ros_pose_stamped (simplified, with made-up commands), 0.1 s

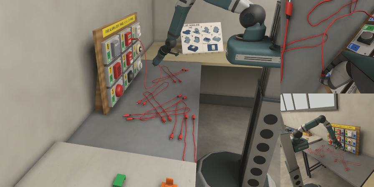R 632 -245 915, 42 -77 -48, 48 64 -60, 2, tips 16 34 124, 16 58 126, 7 45 63. Base. Camera 155 1236 1442, 34 -83 -45, -93 -36 -4
pose: {position: {x: 0.6316, y: -0.2450, z: 0.9149}, orientation: {x: 0.137, y: 0.849, z: -0.401, w: 0.314}}
gripper: {position: 0.0021}
thumb: {thumb_x: 0.0161, thumb_y: 0.0342, thumb_z: 0.1240}
index: {index_x: 0.0161, index_y: 0.0576, index_z: 0.1255}
middle: {middle_x: 0.0068, middle_y: 0.0451, middle_z: 0.0629}
base: {forward: 0.0000, left: 0.0000, turn_left: 0.000}

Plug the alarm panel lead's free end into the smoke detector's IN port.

pose: {position: {x: 0.6329, y: -0.2186, z: 0.9145}, orientation: {x: 0.039, y: 0.853, z: -0.415, w: 0.315}}
gripper: {position: 0.0006}
thumb: {thumb_x: 0.0169, thumb_y: 0.0399, thumb_z: 0.1219}
index: {index_x: 0.0170, index_y: 0.0526, index_z: 0.1236}
middle: {middle_x: 0.0068, middle_y: 0.0451, middle_z: 0.0628}
base: {forward: 0.0002, left: 0.0000, turn_left: 0.000}
